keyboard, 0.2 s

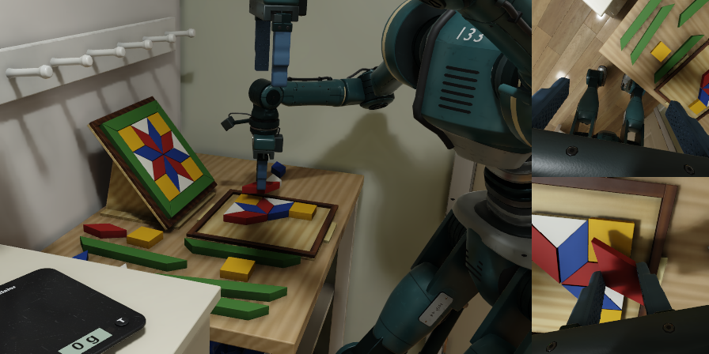R 9 499 1326, -1 100 1, -5 -1 100, 37. L 12 153 859, 0 100 0, -20 0 98, 110. Base. Camera 567, 1 35 94, 100 -4 0

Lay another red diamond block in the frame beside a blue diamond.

R> d30 f3 s42 e9 x4
